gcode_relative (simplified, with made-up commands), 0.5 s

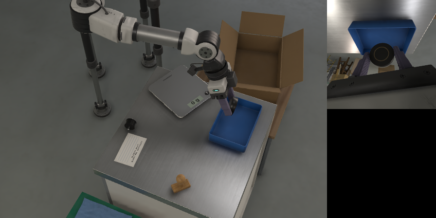R 839 244 828, 30 27 -92, -87 48 -14, 57. Camera 1574 -100 1885, -58 11 -80, 23 97 -4

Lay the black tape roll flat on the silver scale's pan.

G91 G1 X-42.5 Y-26.7 Z20.6 A-18.0 B2.9 C10.3 S53.0
